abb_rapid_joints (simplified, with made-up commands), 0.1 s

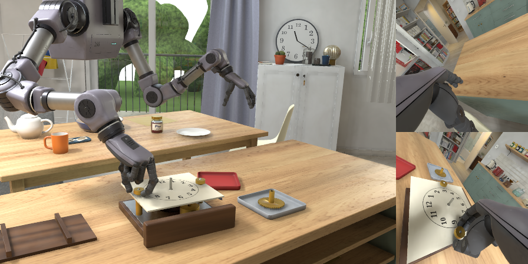R joints 1 52 91 52 -56 1, 486 -561 943, -2 0 -100, 100 1 -2, 27, tips 15 25 124, 22 68 126, 5 67 124, -12 43 55, -28 40 51. L joints 20 2 109 2 -93 1, 549 279 1025, 0 0 -100, -100 0 0, 96, tips 15 12 123, 26 -105 124, 5 -106 125, -16 -106 122, -40 -102 103. Torso joints 537. Base. Camera 889 -1375 1301, -29 93 -23, 95 30 2
T_ROB_R: MoveAbsJ [1.3,51.9,91.0,51.8,-56.0,0.5], v10, fine, tool0;
T_ROB_R: g_MoveTo 27.3;
T_ROB_R: Set_thumb [15.2,25.2,124.2];
T_ROB_R: Set_index [22.4,68.2,125.7];
T_ROB_R: Set_middle [5.0,66.8,124.4];
T_ROB_R: Set_ring [-11.8,42.9,55.4];
T_ROB_R: Set_little [-27.8,40.2,50.6];
T_ROB_L: MoveAbsJ [20.3,2.0,109.4,2.0,-92.6,0.7], v10, fine, tool0;
T_ROB_L: g_MoveTo 96.0;
T_ROB_L: Set_thumb [15.0,12.0,123.1];
T_ROB_L: Set_index [25.9,-105.4,124.4];
T_ROB_L: Set_middle [5.0,-106.2,125.3];
T_ROB_L: Set_ring [-16.1,-106.3,121.7];
T_ROB_L: Set_little [-39.7,-102.0,103.2];
Set_torso [536.5];
Set_base [0.0,0.0,0.0];

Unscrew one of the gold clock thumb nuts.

T_ROB_R: MoveAbsJ [1.2,44.5,94.9,25.3,-62.8,33.1], v1500, fine, tool0;
T_ROB_R: g_MoveTo 27.9;
T_ROB_R: Set_thumb [15.5,25.2,124.2];
T_ROB_R: Set_index [22.2,69.0,125.0];
T_ROB_R: Set_middle [5.0,67.3,124.4];
T_ROB_R: Set_ring [-11.8,41.9,58.4];
T_ROB_R: Set_little [-27.8,39.3,52.6];
Set_base [0.1,0.0,0.0];
